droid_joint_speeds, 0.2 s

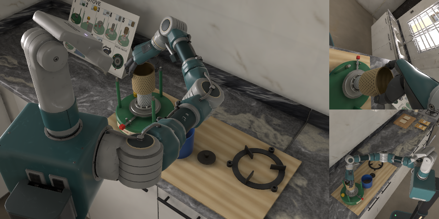R joints 75 17 -62 56 100 -83 -91, 647 18 263, 25 13 -96, -49 87 -1, 81, tips 14 0 124, 24 96 125, 6 97 125, -10 43 56, -22 42 51. Torso joints 890. Base. Camera -463 -373 1150, 71 20 -68, 26 -96 0

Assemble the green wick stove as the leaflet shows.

[-0.20, -0.02, -0.01, -0.06, -0.09, 0.13, -0.16, 0.31, 0.000, 0.000, 0.000, 0.000, 0.000, 0.000, 0.000, 0.000, 0.000, 0.000, 0.000, 0.000, 0.000, 0.000, 0.000, 0.000, 0.000, 0.000, 0.00]
